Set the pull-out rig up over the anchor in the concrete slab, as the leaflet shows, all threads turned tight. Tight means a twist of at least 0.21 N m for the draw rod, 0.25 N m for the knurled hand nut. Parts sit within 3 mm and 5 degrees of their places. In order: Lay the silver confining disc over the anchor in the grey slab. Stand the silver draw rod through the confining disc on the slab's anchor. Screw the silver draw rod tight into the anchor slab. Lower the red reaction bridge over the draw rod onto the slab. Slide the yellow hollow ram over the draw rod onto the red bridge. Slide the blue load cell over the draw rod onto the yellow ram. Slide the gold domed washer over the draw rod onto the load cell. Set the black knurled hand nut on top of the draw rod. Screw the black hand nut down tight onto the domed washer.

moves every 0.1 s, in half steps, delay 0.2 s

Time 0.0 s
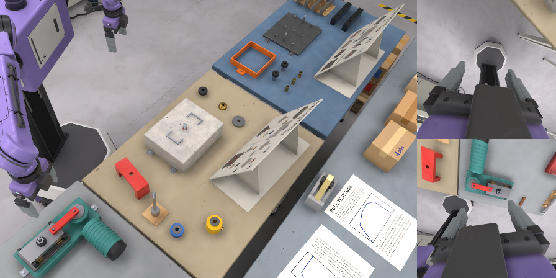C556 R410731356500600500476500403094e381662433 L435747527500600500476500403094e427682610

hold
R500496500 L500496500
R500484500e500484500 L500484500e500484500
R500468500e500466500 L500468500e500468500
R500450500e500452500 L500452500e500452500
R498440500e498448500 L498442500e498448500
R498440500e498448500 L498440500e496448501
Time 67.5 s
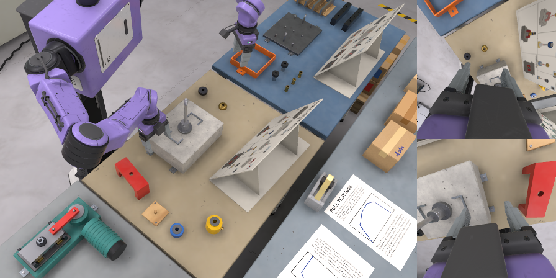C556 R478783433515599494431506428080e442689371 L551740506500600500527500404070e514667579

R443530389506512515500e374516471
R446528399504508512500e382522482
R456524422
R467518444
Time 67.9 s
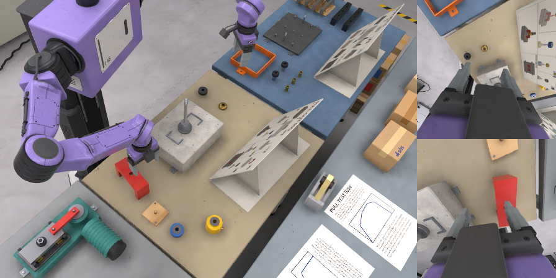C556 R468788412502600500424502435080e417691362 L551740506500600500527500404070e514668579

R481512469
hold
hold
hold
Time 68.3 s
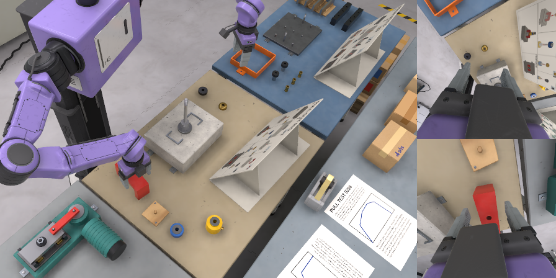C556 R462791403500600500424501435080e403694360 L551740506500600500527500404070e514667579

R500502500
R502508500
R504518499
R504530499
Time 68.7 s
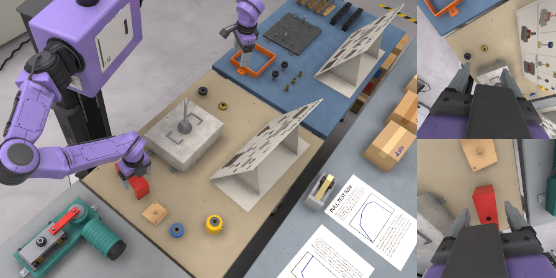C556 R462792403500600500424500435080e403694361 L551740506500600500527500404070e514667579

R502536500
R500534500
R500524500
R500512500
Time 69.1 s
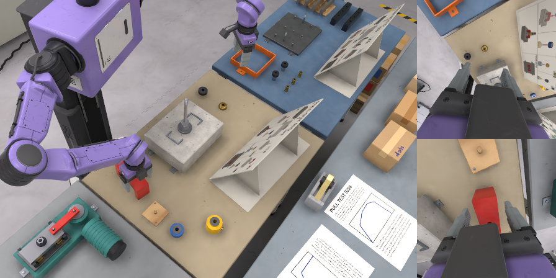C556 R463797402500600500424500435080e407695360 L551740506500600500527500404070e514667579

R500504500500500500460
R500502500500500500460
R500500500500500500460
R500500500500500500460
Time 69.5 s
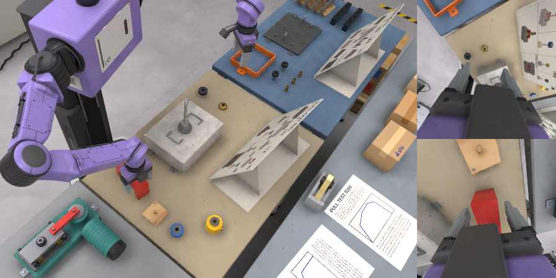C556 R463799402500600500424500435065e409696361 L551740506500600500527500404070e514667579

R500498500500500500490
R500486500500500500490
R502470502500496500490
R514442510500486500500
R528420522500472500500e500476500
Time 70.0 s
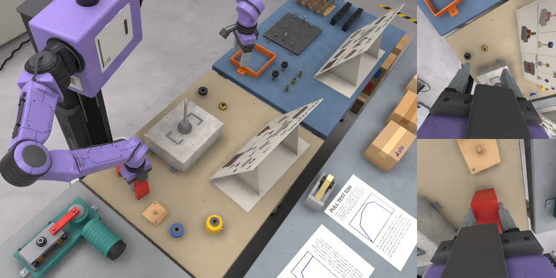C556 R463799402500600500424500435050e408696361 L551740506500600500527500404070e514667579

R544404534500456500500e523468503
R555402544502442502500e548460507
R564404551502434502500e564456510
R569410556502428500500
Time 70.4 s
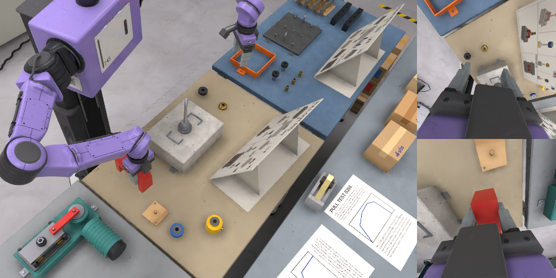C556 R467787405500600499435500424050e408692361 L551740506500600500527500404070e514667579

R572414560500426500500
R572418562500424500500
R572422564500424500500e582462534
R573424568502424500500e578474537
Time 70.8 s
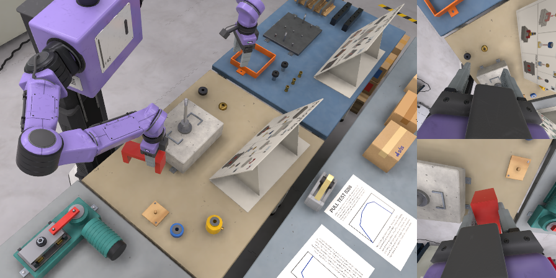C556 R479770415500600500474500403050e421683363 L552740506500600500527500404070e514667579

R574428572502424500500
R572434574502426500500
R571440578500430500500
R570446584500434500500e580490559
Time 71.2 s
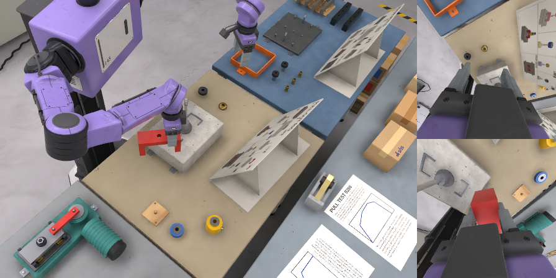C556 R493757427500600500523500403050e436677370 L552740506500600500527500404070e514667579

R567454593500440500500e581498567
R563464596500448500500e578504571
R555476597500460500500e572502576
R546488592500472500500e562502573
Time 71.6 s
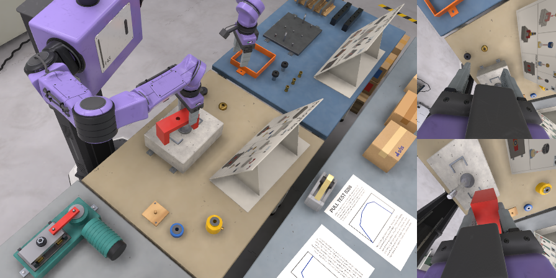C556 R506747442500600500562500422050e451675381 L552740506500600500527500404070e514667579

R531496572500486500500e546504560
R519500548500494498500
R508500523
R501498506
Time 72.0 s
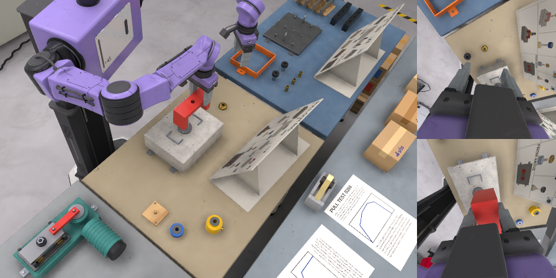C556 R515745459499600500577501437050e464676394 L552740507500600500527500404070e514667579

hold
hold
hold
R493498505496500503500
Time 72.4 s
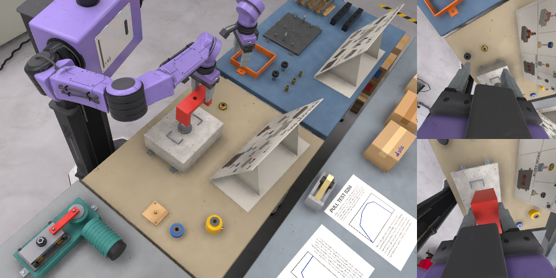C556 R516745462501600501578500437050e465676397 L552740506500600500527500404070e514668579

R486500512
R473502522
R464502528498502502500
R466502527
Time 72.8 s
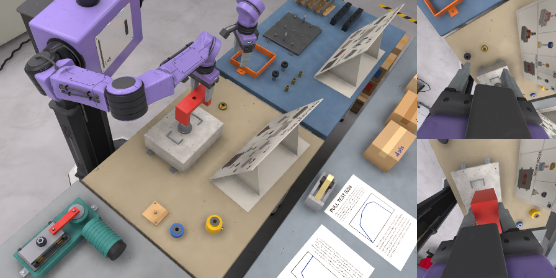C556 R515745463500600500578500437050e465676397 L552740506500600500527500404070e514668579

R473502520
R485504510e504508501
R492510503e504512499
R498514500e504512499
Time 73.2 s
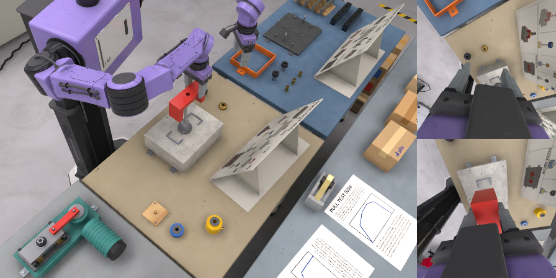C556 R510747468499600499577500437050e466674399 L551740507500600500527500404070e514668579

R498516500e505506503
R498512500
R498508500
hold
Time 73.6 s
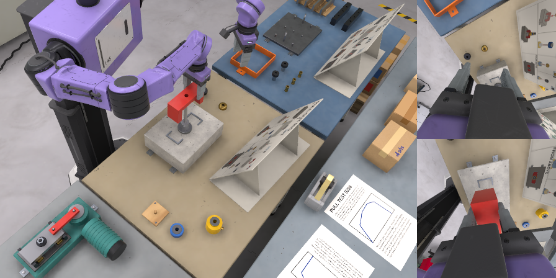C556 R509749468499600500577500437050e466677399 L552740506500600500527500404070e514667579

hold
hold
R498506500
R498518500
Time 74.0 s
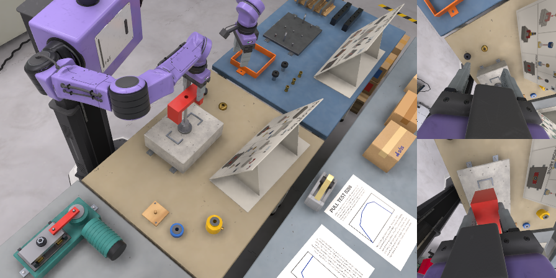C556 R509751468499600500577500437050e467677399 L552740506500600500527500404070e514667579

R498538500
R498554498498500500500
R498568498e510542502
R498572498
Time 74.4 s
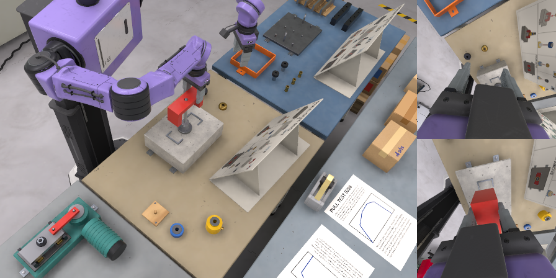C556 R509756469499600500577500437050e467679399 L551740506500600500527500404070e514667579

R498572500
R498566498
R498552500
R498534498e502526500
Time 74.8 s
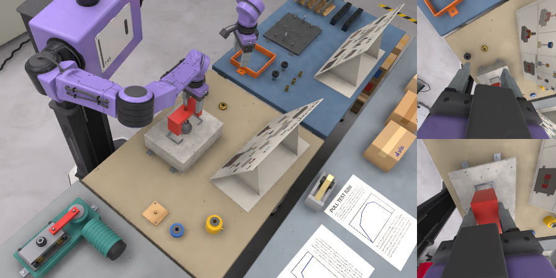C556 R509770468500600499577500437050e469687400 L552740506500600500527500404070e514667579

R498514500e502516502
Re500504500
hold
R498496500
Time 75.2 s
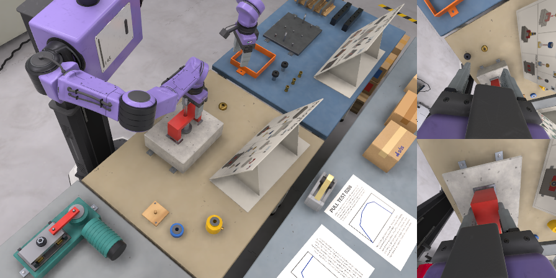C556 R509777468500600499577500437050e470692400 L552740506500600500527500404070e514667579

hold
hold
R498502498
R498508498
R500512500
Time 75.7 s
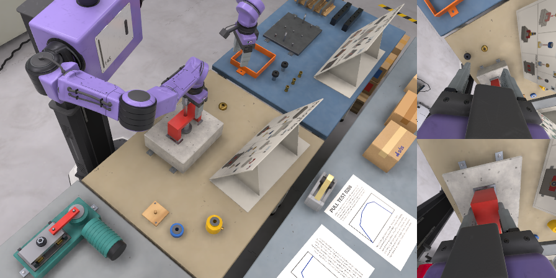C556 R509777468500600499577500437050e470692401 L552740506500600500527500404070e514668579

R500512500
hold
hold
R498504500500498500514
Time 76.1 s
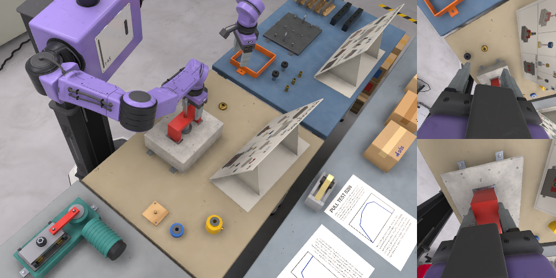C556 R509779468500600499577500437050e470693401 L552740506500600500527500404070e514668579

hold
hold
hold
R500498498500500500522
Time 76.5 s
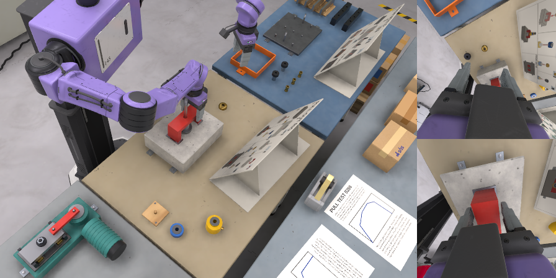C556 R509780468500600500578500437064e470693401 L551740506500600500527500404070e514668579

R502486500
R503474504
R505458507
R503448508e498474500
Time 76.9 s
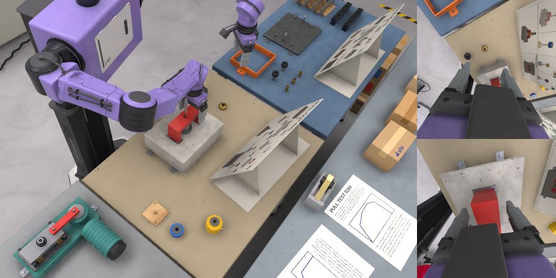C556 R509779468500600500578500437086e470693401 L551740506500600500527500404070e514668579

R500444502500492502500e495476495
R492446489500482502500e487476480
R477456457500458500500e470482452
R468466422500436500500e449496421
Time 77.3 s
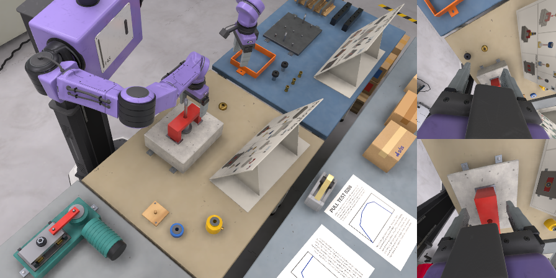C556 R509771470500600500579500438086e470688401 L551740507500600500527500404070e514667579

R467484390500420500500e433516403
R477502374500414502500e425532404
R492518366500416502500e422542415
R504530366500422502500e422544427
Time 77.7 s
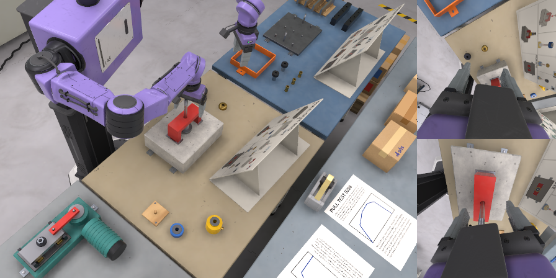C556 R505764458501600500595499469086e462687389 L551740507500600500527500404070e514668579

R516538368500430500500e433542444
R523544373498436500500e441540458
R532544376498442500500e453540471
R536548377498448500500
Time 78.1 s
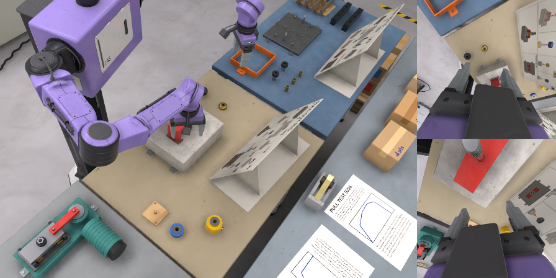C556 R505768433500600501598500520086e448695374 L551740506500600500527500404070e514668579

R540552379500454500500
R544552380500460498500
R547554384500466498500
R551554383500470498500e505536509
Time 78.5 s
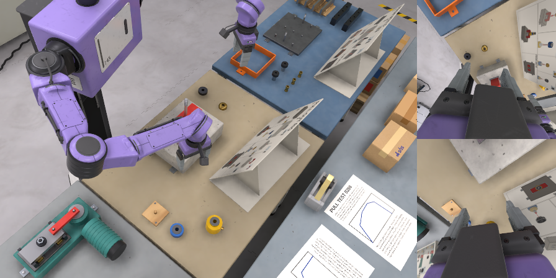C556 R511777410499600500585501552086e441702370 L551740506500600500527500404070e514667579

R553554387500476498500e517538518
R554554389500480498500e528538526
R553552397498486498500e542534536
R547546410498492498500e547532541
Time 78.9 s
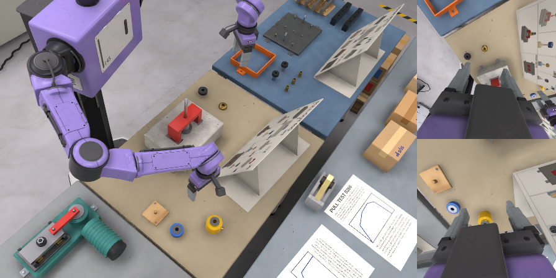C556 R520787389499600501573500568086e442708372 L551740506500600500527500404070e514667579

R536534434
R524522458
R515510479
hold
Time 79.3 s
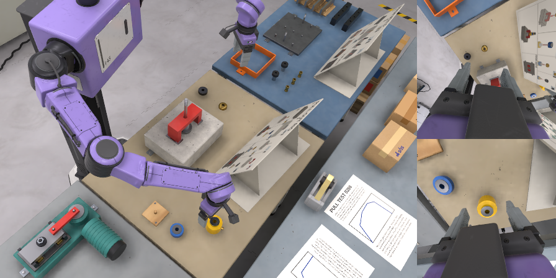C556 R528796371499600500568501573086e450714379 L552740506500600500527500404070e514667579

hold
R500500502500500498500
R500500502
hold
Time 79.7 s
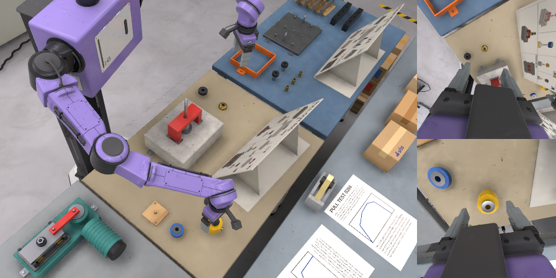C556 R530797369499600500569501573086e452715381 L551740506500600500527500404070e514667579

R500502500500498500500
R502508500500490500500
R504516501500480500500
R505530503500480500500
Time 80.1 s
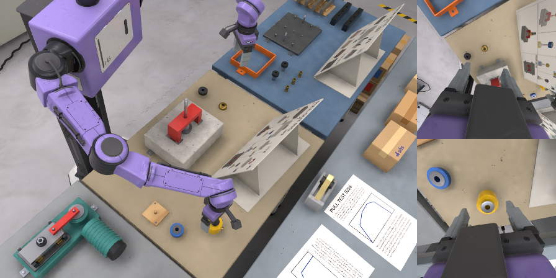C556 R530797369500600500568500573086e452715381 L551740506500600500527500404070e514667579

R502542502500484500500
R500542500
R500530500
R500514500
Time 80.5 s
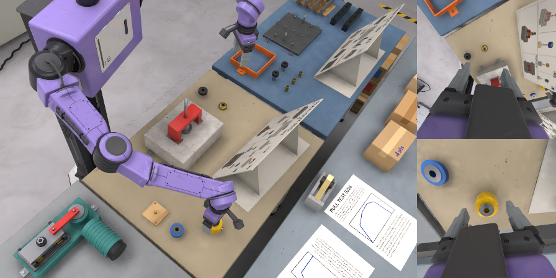C556 R531802369500600500560500580086e454717384 L551740506500600500527500404070e514667579

R500506500500500500460
R500500500500500500460
R500500500500500500460
R500500500500500498460
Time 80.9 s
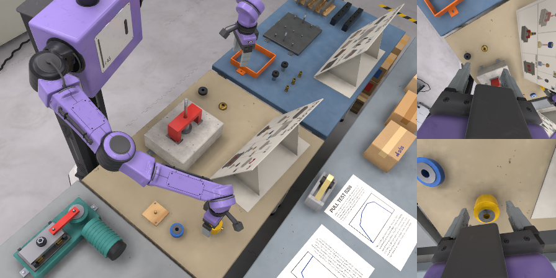C556 R531806369500600500558500581084e455719386 L551740506500600500527500404070e514667579

R500496500500500498490
R500486500500500500490
R499470504500506500490
R496442517500528500500e477474467
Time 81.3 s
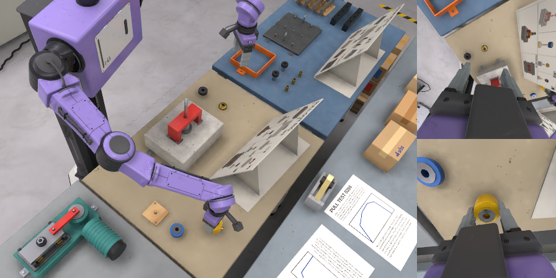C556 R531806369500600500558500581054e455719385 L551740506500600500527500404070e514667579

R491420534500556500500
R485410549500584500500
R483410559500600500500
R481418564500610500500e477448469
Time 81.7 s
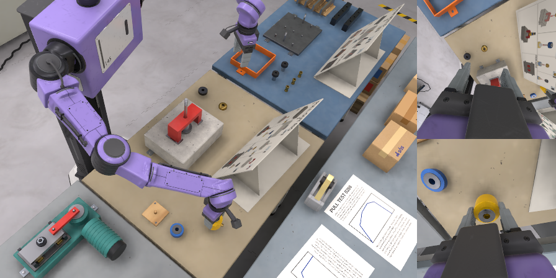C556 R530799372500600500571500571054e451715380 L552740506500600500527500404070e514667579

R482424566500612502500e483456478
R480432568500614502500
R480432568500614500500
R480434568500614500500e493450491
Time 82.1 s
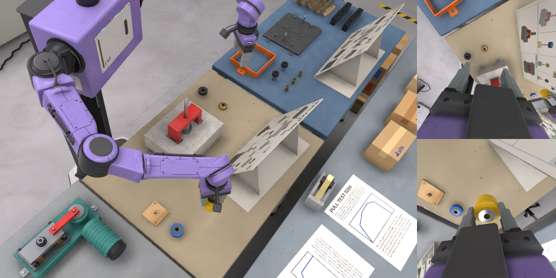C556 R527784382500600500599500512053e446706374 L552740506500600500527500404070e514667579

R480434570500614500500e499450496
R481436574502614500500e502452502 Le501504504
R481436574500614500500e509446507
R480438578500614500500e507444509
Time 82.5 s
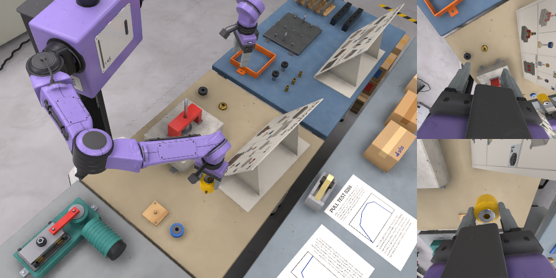C556 R523773395500600500582500443053e445697372 L552740506500600500527500404070e514667579

R480434580500612500500
R478434584500612500500
R477432588500614500500e514430526
R475430599500614500500
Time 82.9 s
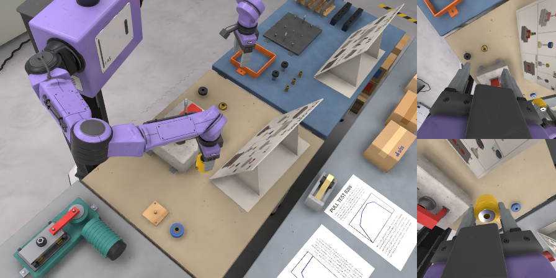C556 R520763409500600499523499403053e446687374 L552740506500600500527500404070e514668579

R472428606500610500500
R469428614500602500500e518416554
R468430618500588500500e517422558
R469438614500566500500
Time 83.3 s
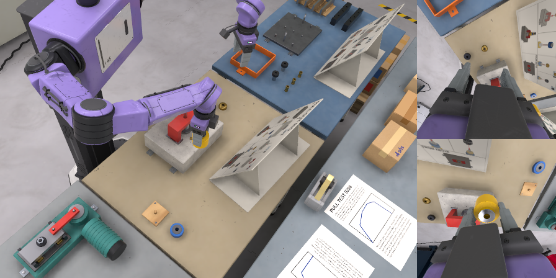C556 R515751426500600499454499411053e449673380 L552740506500600500527500404070e514668579

R473446601500546500500
R479460576500526500500
R486472553
R492484528
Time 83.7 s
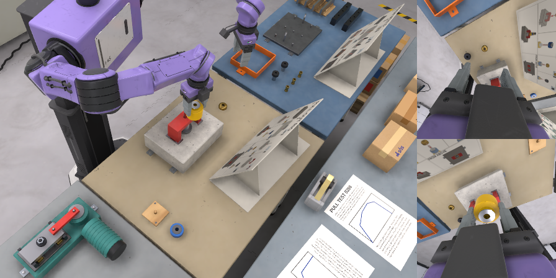C556 R509741446500600499419499441053e452660391 L552740507500600500527500404070e514668579

hold
hold
hold
hold
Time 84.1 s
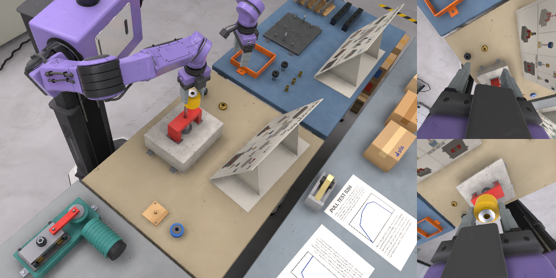C556 R508738453499600499416499445053e453656395 L552740506500600500527500404070e514668579

hold
hold
R498494500
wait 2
R493494507
R488496516e502502502
R480500529e505500507
R475502536
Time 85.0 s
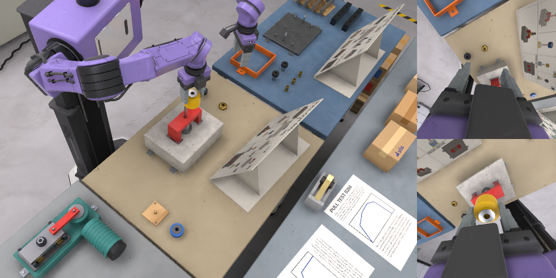C556 R507738453500600500416499445053e453656395 L552740506500600500527500404070e514668579

R477502534
R482500527
R490504516
R495508507
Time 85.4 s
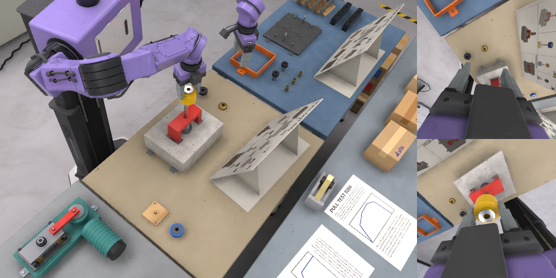C556 R504739459500600499416499445053e454656397 L552740506500600500527500404070e514668579

R498512500
R498514498
R498512498
R498508500
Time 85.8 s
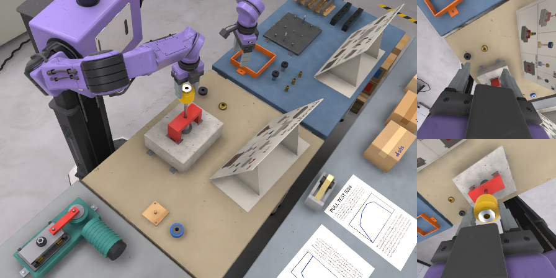C556 R503741461500600500416499445053e455656399 L552740506500600500527500404070e514668579

hold
hold
hold
R498506500
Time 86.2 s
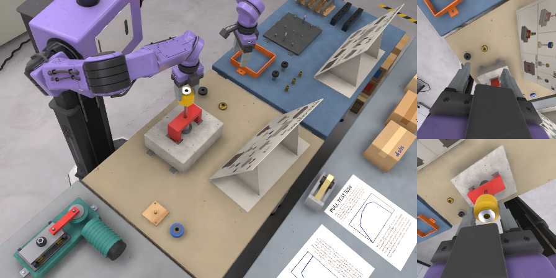C556 R502744461499600500416499445053e456657399 L552740506500600500527500404070e514668579

R498522500e510514497
R498544500e518526497
R500562500500502500500
R500572500
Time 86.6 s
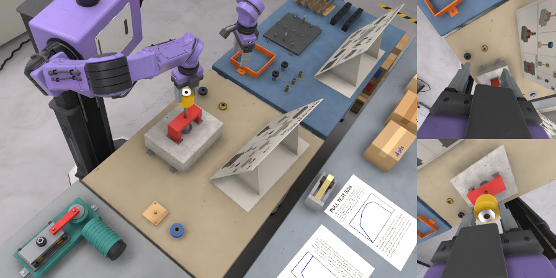C556 R502747461500600500416500445053e457658399 L552740506500600500527500404070e514668579

R498574500e525536506
R498564500
R496552501
R498534498
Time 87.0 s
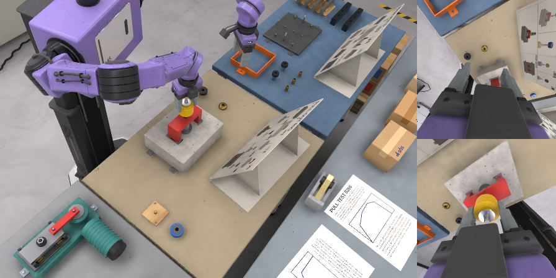C556 R503761461500600500416499446053e462664400 L552740506500600500527500404070e514668579

R498520500
R498508500
hold
hold
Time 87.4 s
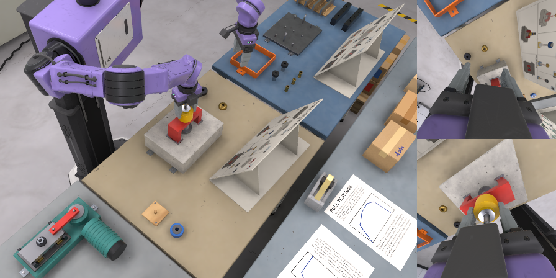C556 R503768461500600500416500446053e464668401 L552740506500600500527500404070e514668579

R498502500500500500517
hold
hold
hold
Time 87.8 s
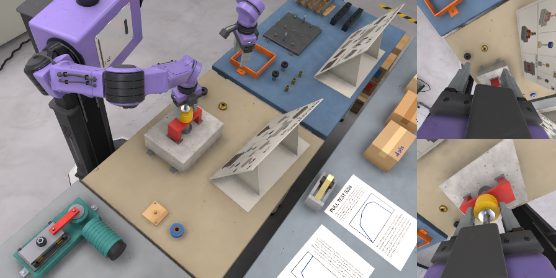C556 R503768461500600500416500446070e464668401 L551740506500600500527500404070e514668579

R500498500500500500508
R500488500
R500476498
R500460490e484484486
